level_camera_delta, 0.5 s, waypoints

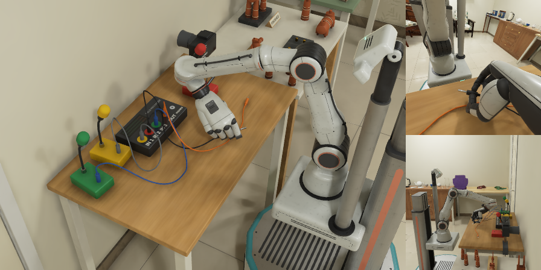R 113 1225 1311, 39 90 17, 38 1 -93, 1, tips 24 49 154, 26 78 157, 9 64 89, -14 61 79, -31 60 72. Base. Camera 1266, 0 69 73, 100 0 0

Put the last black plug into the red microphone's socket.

R476463566492514545499t501510496i502490495m500500500r499500500l501499500 B500500500
